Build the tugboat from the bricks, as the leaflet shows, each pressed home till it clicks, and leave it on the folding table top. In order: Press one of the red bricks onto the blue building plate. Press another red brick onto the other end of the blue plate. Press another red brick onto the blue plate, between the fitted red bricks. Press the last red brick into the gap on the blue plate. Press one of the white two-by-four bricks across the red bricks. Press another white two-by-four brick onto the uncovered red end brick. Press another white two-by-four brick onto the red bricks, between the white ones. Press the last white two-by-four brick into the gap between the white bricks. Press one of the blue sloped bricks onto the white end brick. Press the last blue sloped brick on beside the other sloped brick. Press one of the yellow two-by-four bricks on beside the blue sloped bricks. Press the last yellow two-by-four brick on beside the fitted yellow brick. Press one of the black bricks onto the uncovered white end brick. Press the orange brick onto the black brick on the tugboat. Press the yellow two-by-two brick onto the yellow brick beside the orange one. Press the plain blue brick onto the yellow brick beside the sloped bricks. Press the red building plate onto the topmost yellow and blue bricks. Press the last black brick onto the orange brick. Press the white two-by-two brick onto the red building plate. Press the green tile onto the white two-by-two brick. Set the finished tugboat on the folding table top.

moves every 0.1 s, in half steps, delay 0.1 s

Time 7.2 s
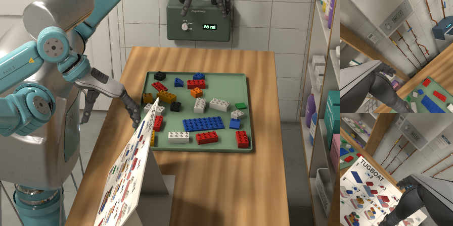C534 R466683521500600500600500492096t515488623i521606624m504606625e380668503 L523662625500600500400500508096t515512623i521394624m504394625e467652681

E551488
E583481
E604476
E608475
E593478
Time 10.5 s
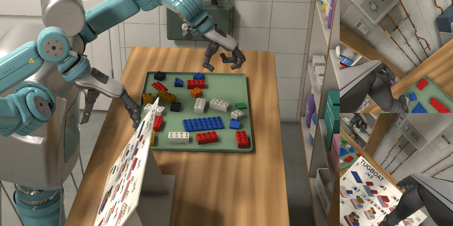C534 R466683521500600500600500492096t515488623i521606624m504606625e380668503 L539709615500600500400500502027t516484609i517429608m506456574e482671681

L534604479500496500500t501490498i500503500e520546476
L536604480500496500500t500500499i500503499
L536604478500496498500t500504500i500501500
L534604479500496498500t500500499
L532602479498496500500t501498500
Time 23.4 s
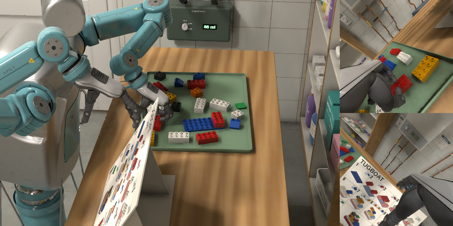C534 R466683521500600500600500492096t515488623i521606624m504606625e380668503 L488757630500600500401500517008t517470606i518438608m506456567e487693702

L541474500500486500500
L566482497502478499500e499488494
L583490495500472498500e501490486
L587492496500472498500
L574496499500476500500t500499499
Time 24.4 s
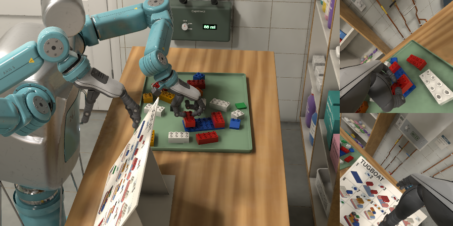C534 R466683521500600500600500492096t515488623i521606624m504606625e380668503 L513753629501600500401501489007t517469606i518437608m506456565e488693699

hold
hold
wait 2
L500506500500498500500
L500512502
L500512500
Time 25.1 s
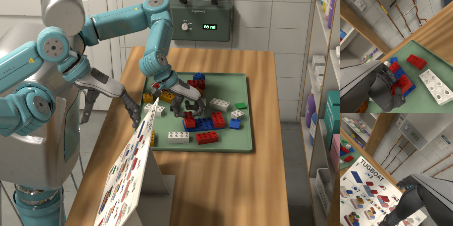C534 R466683521500600500600500492096t515488623i521606624m504606625e380668503 L513755629501600500401501488008t517469606i518437608m506456566e488693699

L500508500
L500510500
L498514501
L497522503502500500500
L497530503i501503499
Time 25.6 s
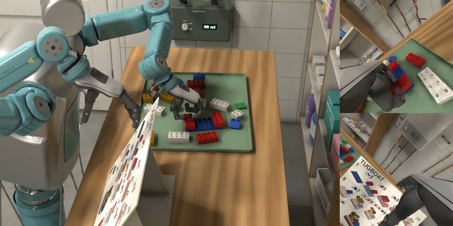C534 R465683521500600500600500492096t515488623i521606624m504606625e380668503 L512756629502600500401502488008t518469605i518437607m506456566e488694699

L497534503t500499500i501504499m500499499
L497534503503500503500t500498500m500499498
L497532503503500507500t500497500i500505500m500500497
L499530504502500511500t500497500i500506500m500500498
L499522504i501506500m500500498
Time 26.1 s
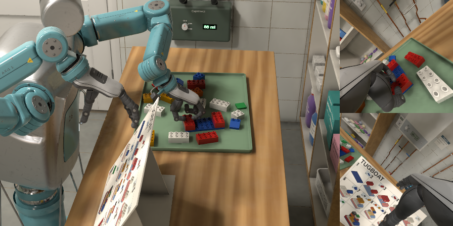C534 R465683520500600500600500492096t515488623i521606624m504606625e380668503 L512757629501600500401501488008t518469604i518436605m506455564e488696698

L500514502501500502500e500498498
L502506500
L502498500500500498500
hold
L500500500
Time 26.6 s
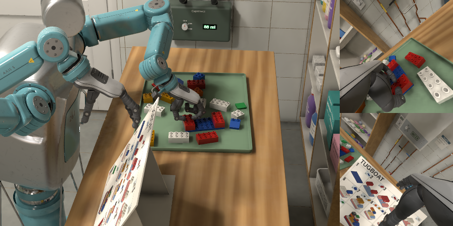C534 R466683521500600500600500492096t515488623i521606624m504606625e380668503 L513757629501600500401501488008t518469606i518437607m506455563e488694699

hold
Lt500499499i500503499
Li500501500m500500501
Lt500500499m500500501
L500500500t500501500i500499500m500500499
Lt500502500m500500499
Lt500502500i500497500
Lt500503500i500497500m500500501
Lt500503500i500496500m500501505
Lm500501507
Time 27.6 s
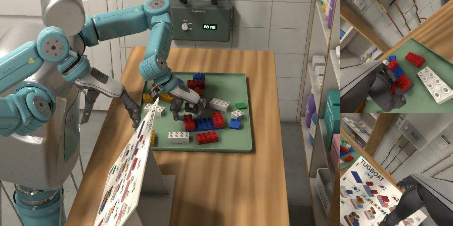C534 R466683521500600500600500492096t515488623i521606624m504606625e380668503 L512757629501600500401501488011t518472606i518435607m506455563e488694699

L500498500
L503482507500506500500
L502466517500512500500i499500500m500500503
L505472532500522500500m500500504
L506486543500532500500
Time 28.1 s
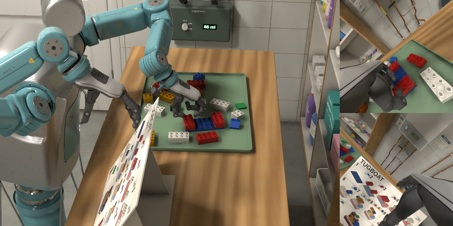C534 R466683520500600500600500492096t515488623i521606624m504606625e380668503 L513753631501600500400501492014t518474606i518432607m506456570e487693702

L506496551500538500500m500500503
L506498553500538500500
L508498551500538502500e459504577
L509498549500538502500e456504572
L506498551500538500500e454506565
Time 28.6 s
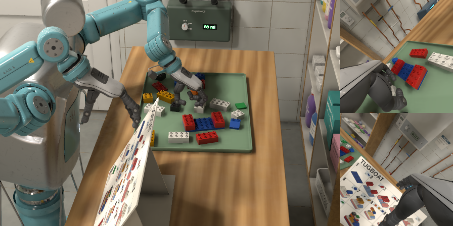C534 R466683521500600500600500492096t515488623i521606624m504606625e380668503 L515751645500600500404501528014t518474606i517432607m506457574e476694726

L506498553500538500500
L506498551502538500500
L508498551502536500500
L508498551500536500500
L506498551500538500500
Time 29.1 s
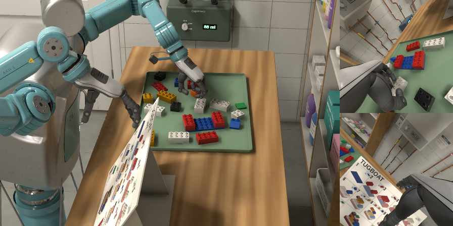C534 R466683520500600500600500492096t515488623i521606624m504606625e380668503 L517750659500600500419500559014t518474606i517432607m506457574e464696740

L506498551500538500500
L508498551502538500500
L508498551502538500500
L507498549502540500500
L507498549500540500500
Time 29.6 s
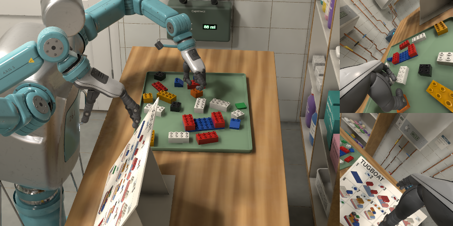C534 R466683521500600500600500492096t515488623i521606624m504606625e380668503 L518750672500600500444500583014t518474606i517432607m506457574e457700746

L508498551500538500500
L508498551500538500500
L506498551502538500500e502500499
L507498549502538500500e507500496
L507498547500536498500e512500493
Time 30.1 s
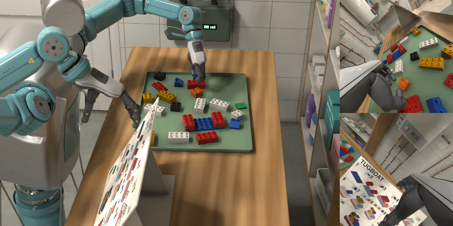C534 R466683521500600500600500492096t515488623i521606624m504606625e380668503 L520749685500600500472500596014t518474606i517432607m506457574e456701746

L506508536500530500500
L502516525502520500500
L501514513502510500500
hold
hold
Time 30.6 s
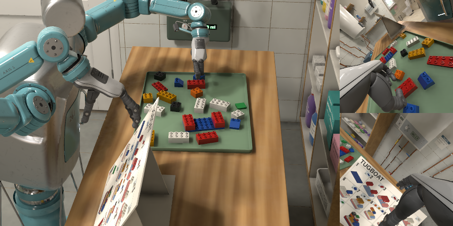C534 R466683521500600500600500492096t515488623i521606624m504606625e380668503 L521751693500600500495500600014t518474606i517432607m506457574e459702745

hold
hold
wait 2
L499516498
L497530495
L497532497
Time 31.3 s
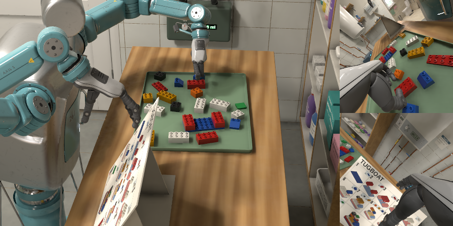C534 R466683521500600500600500492096t515488623i521606624m504606625e380668503 L521753693500600500495500600014t518474606i517432607m506457574e459703745

L498524500
L500516500
L500510500
hold
L500502500
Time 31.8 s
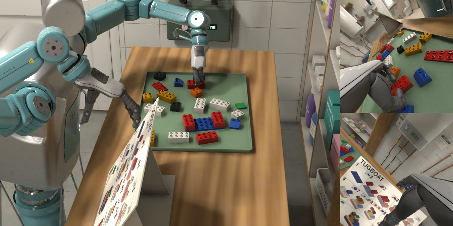C534 R466683521500600500600500492096t515488623i521606624m504606625e380668503 L521758692500600500495500600014t518474606i517432607m506457574e459705745

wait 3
Lt500495500i501505500
hold
hold
Li500505500
hold
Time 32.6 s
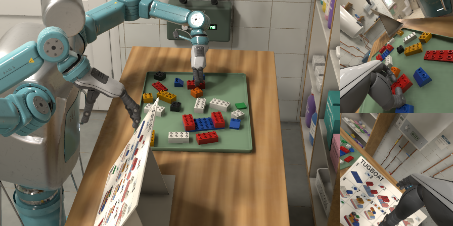C534 R466683521500600500600500492096t515488623i521606624m504606625e380668503 L521758692500600500495500600008t518470606i518437608m506457574e459705745

Lt500502500i500501500
Lt500499499i501502498m500500499
Lt500497498i501504497m500500497
Lt500496498
Lt500495498i501506498m500500497
Li501507498m500500497
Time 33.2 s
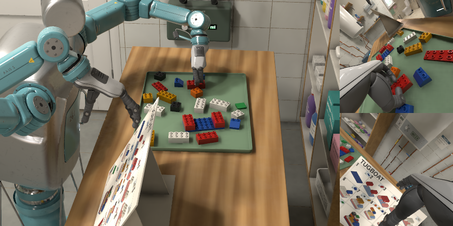C534 R466683521500600500600500492096t515488623i521606624m504606625e380668503 L521758692500600500495500600007t518470606i518438607m506456572e459705745

Lm500500497
L500498500t500495498m500500497
L500492500
L501478494m500500497
L502462482
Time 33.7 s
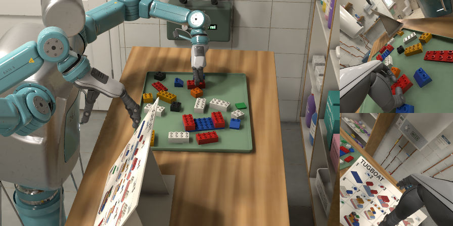C534 R466683521500600500600500492096t515488623i521606624m504606625e380668503 L521757692500600500495500600007t518470607i518438608m507456568e459705745

L502458455
L506466423500498500500t500494497i501508496m500500497e526478477
L507478401
L507488393498498500500
L508494391498496500500m500499499
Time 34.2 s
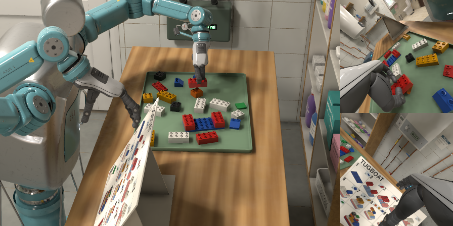C534 R465683521500600500600500492096t515488623i521606624m504606625e380668503 L522749678500600500494500600007t518470607i518438608m507456564e465700740

L508496391e547486448
L508494389500496498500e547482441
L509494391e546484435
L509494391498496500500e543488432
L507496393e540488427
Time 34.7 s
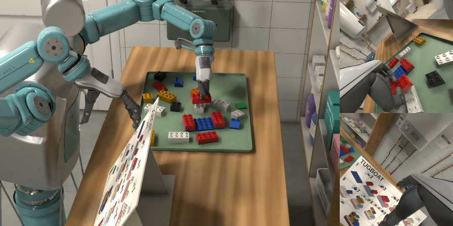C534 R466683521500600500600500492096t515488623i521606624m504606625e380668503 L524747648500600501491499600008t518470607i518438608m507455563e477697725

L506500407498498500500
L504508431499498498500
L503510460
L501506486
L500502498
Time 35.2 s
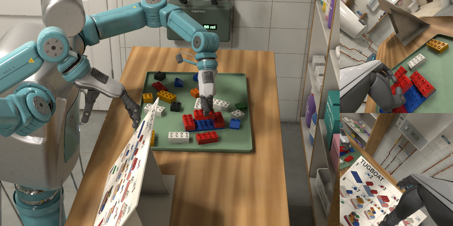C534 R466683521500600500600500492096t515488623i521606624m504606625e380668503 L526748627501600500489500599008t518470607i518438608m507455563e485696710

hold
hold
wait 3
L500508500500500508500
L500516498500502516500
L500516498
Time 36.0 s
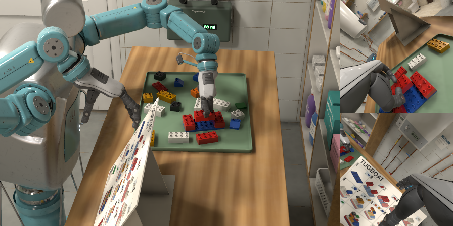C534 R465683521500600500600500492096t515488623i521606624m504606625e380668503 L526749627497600499489500599008t518470607i518438608m507455563e486698708

L502512500501500504500
hold
L504504501
hold
L504500501
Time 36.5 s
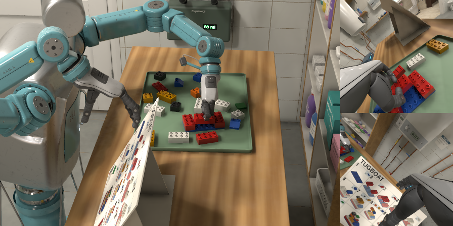C534 R466683521500600500600500492096t515488623i521606624m504606625e380668503 L526752627493600500489499599008t518470607i518438608m507455563e486699707

L502500500500500498500
L500502500499500494500
L498506500500500492500
L496508499501500494500
L496510499501500494500
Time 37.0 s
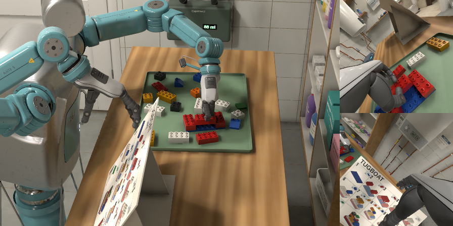C534 R466683521500600500600500492096t515488623i521606624m504606625e380668503 L526753627497600500489500599008t518470607i518438608m507455563e486699708

L498512500
L500512502500500498500
L500512502e500498500
L500508500
hold
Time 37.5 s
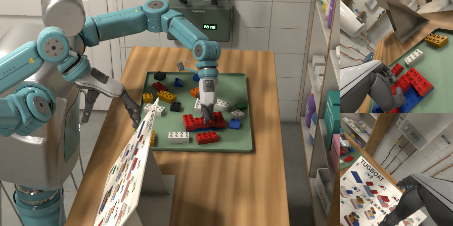C534 R466683521500600500600500492096t515488623i521606624m504606625e380668503 L526755627500600501489499599008t518470607i518438608m507455563e486699709

hold
hold
hold
L500506500
L500512502498500500500
L499522504498500501500
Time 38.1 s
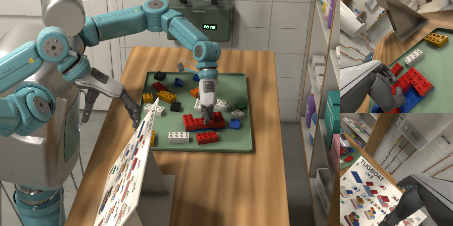C534 R465683521500600500600500492096t515488623i521606624m504606625e380668503 L526756627500600500489500599008t518469607i518438608m507455563e486699709

L499534504498500501500
L499540506497500503500
L499538506497500503500
L499538504503502503500
L499536504510502502500
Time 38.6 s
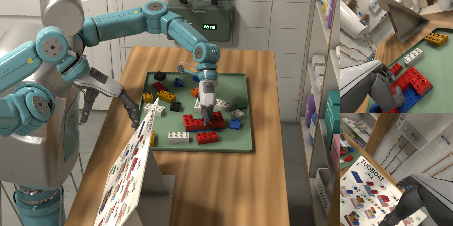C534 R465683521500600500600500492096t515488623i521606624m504606625e380668503 L526757627499600496489503599008t518469605i518437607m507455563e486702710

L500526502
L498516501504500501500
L498506500
L498498500500500498500
L498498500
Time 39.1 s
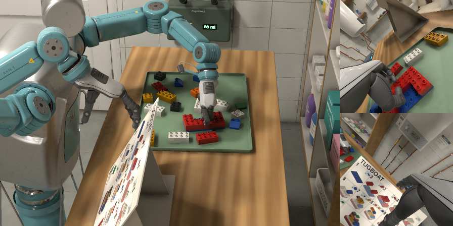C534 R466683521500600500600500492096t515488623i521606624m504606625e380668503 L526757627500600499489501599008t518469606i518438608m507455563e486701709

L500498500
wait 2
Lt500495498i501506498
Lt500498499i500502499
Lt500501500i500499500
Lt500502500i500498500
Lt500503501i500497500
Lt500504500i500496500m500500501
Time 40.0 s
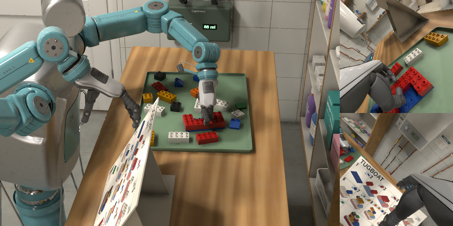C534 R466683521500600500600500492096t515488623i521606624m504606625e380668503 L526756627500600499489501599009t518471607i518437608m507455563e486701710

Li499495499m500501506
Lm500502507
Lm500501508
Lm500500506
L499498498m500499504
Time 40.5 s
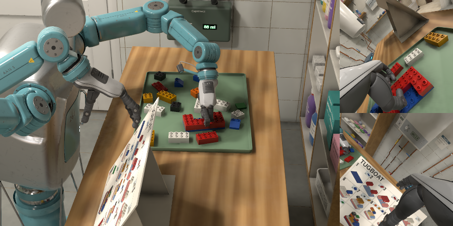C534 R466683521500600500600500492096t515488623i521606624m504606625e380668503 L526756627500600499489501599015t518474607i517432607m507457571e486701710

L500482490500496500500m500499503e499480494
L502464476500494500500t499500499i500501500
L503464445500488500500
L504478421502482500500
L505496427502484500500
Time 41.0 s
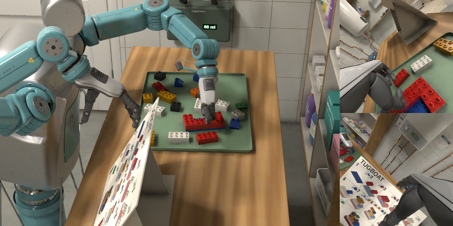C534 R465683521500600500600500492096t515488623i521606624m504606625e380668503 L526750618500600499483501599015t517474606i517432607m507456574e487696705

L504508450500488500500
L502510476
hold
hold
hold
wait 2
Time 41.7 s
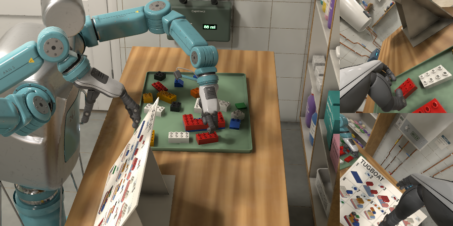C534 R466683521500600500600500492096t515488623i521606624m504606625e380668503 L527751609500600500476500597015t517474606i517432607m507456574e489695695

hold
L500514500e500500498
L500528498
L500530498
L500526500
L500516500
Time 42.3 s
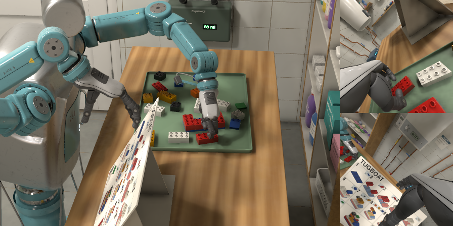C534 R466683521500600500600500492096t515488623i521606624m504606625e380668503 L527756609500600500476500597015t517474606i517432607m507456574e489696695

L500510500
hold
L500502500
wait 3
Lt501496500i501505500
hold
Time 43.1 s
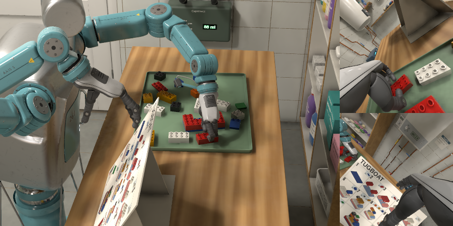C534 R466683521500600500600500492096t515488623i521606624m504606625e380668503 L527758609500600500476500597015t517474606i517433607m507456574e489698695

hold
Lt500497500i500505500
hold
Lt500501500i499500500
Lt500500499i500501499m500500499
Lt500498499i500503498m500500497
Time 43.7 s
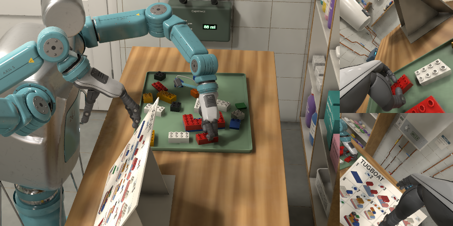C534 R466683521500600500600500492096t515488623i521606624m504606625e380668503 L527758609500600500476500597008t517470607i518438608m507456574e489697695

Li501504499
Li500503499m500500497
Lm500500497
Lm500500497
L500498500m500500497
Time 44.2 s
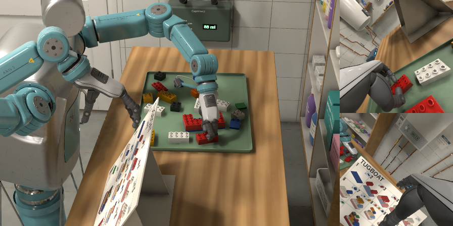C534 R466683521500600500600500492096t515488623i521606624m504606625e380668503 L527758609500600500476500597008t517470607i518438608m507456570e489697695

L500492500
L499480504
L498468516500502500500
L497460538500504500500
L495456563500508500500e485482554
